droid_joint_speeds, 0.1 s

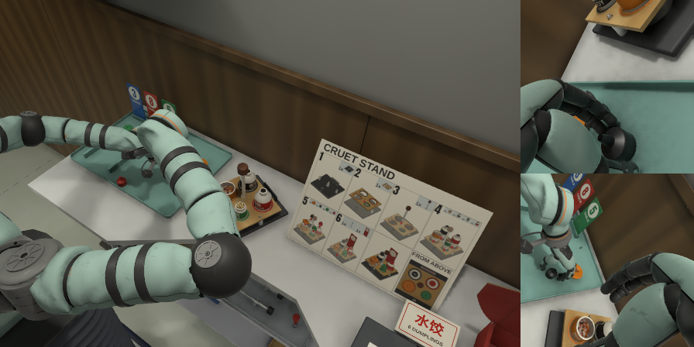R joints 94 85 -68 128 107 -69 55, 438 -174 1094, 0 0 -100, 82 57 0, 55, tips 12 5 105, 18 72 105, 4 73 106. L joints 68 26 -68 76 61 -59 51, 570 -20 820, 0 0 -100, -82 57 0, 39, tips 13 -13 104, 18 -65 106, 4 -65 106. Torso joints 246. Base. Camera 13 -698 1765, 56 38 -74, 57 -82 0

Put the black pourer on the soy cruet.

[0.00, 0.00, 0.00, 0.00, 0.00, 0.00, 0.00, 0.35, 0.000, 0.000, 0.000, 0.000, 0.000, 0.000, 0.000, 0.015, 0.000, 0.00, 0.00, 0.00, 0.00, 0.00, 0.00, 0.00, 0.77, 0.000, -0.029, 0.001, 0.000, 0.028, 0.001, 0.000, 0.031, 0.001, 0.000, 0.000, 0.000, 0.00]
